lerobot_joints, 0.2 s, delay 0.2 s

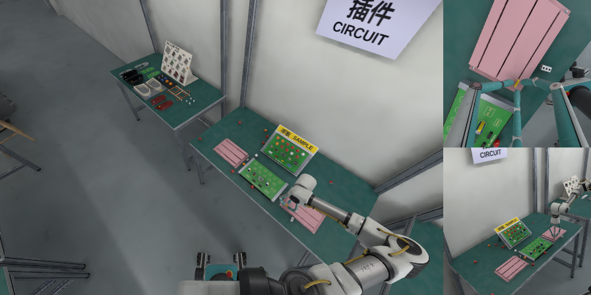R joints 73 78 -96 123 72 -72 -88, 431 -398 801, 0 0 -100, -71 71 0, 20, tips 0 -16 200, 14 8 199, -14 8 199. Torso joints 365. Base. Camera 74 -10 1881, 58 1 -81, 0 -100 -1
{"j1.pos": 72.6, "j2.pos": 78.4, "j3.pos": -95.8, "j4.pos": 122.8, "j5.pos": 72.5, "j6.pos": -71.9, "j7.pos": -87.7, "grip.pos": 11, "thumb_x.pos": 0.0, "thumb_y.pos": -16.2, "thumb_z.pos": 199.6, "index_x.pos": 14.3, "index_y.pos": 7.9, "index_z.pos": 199.4, "middle_x.pos": -14.3, "middle_y.pos": 8.2, "middle_z.pos": 199.2, "t1.pos": 365.2, "forward.pos": 0.0, "left.pos": 0.0, "turn_left.pos": 0.0}

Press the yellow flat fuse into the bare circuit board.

{"j1.pos": 71.4, "j2.pos": 77.9, "j3.pos": -96.4, "j4.pos": 122.0, "j5.pos": 71.3, "j6.pos": -70.5, "j7.pos": -87.5, "grip.pos": 12, "thumb_x.pos": 0.0, "thumb_y.pos": -15.4, "thumb_z.pos": 198.8, "index_x.pos": 14.6, "index_y.pos": 8.1, "index_z.pos": 199.5, "middle_x.pos": -14.5, "middle_y.pos": 8.4, "middle_z.pos": 199.3, "t1.pos": 365.2, "forward.pos": 0.2, "left.pos": 0.0, "turn_left.pos": 0.0}
